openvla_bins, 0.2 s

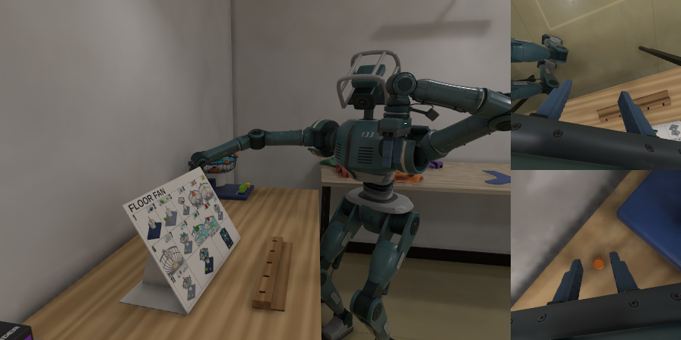R -315 124 1499, -29 81 51, 73 -16 66, 40. L 387 -26 868, 0 97 23, -68 17 -71, 68. Base. Camera 507, 0 -97 -23

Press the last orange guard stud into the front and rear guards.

128 128 128 128 128 128 92 128 128 128 128 128 128 158 128 128 128
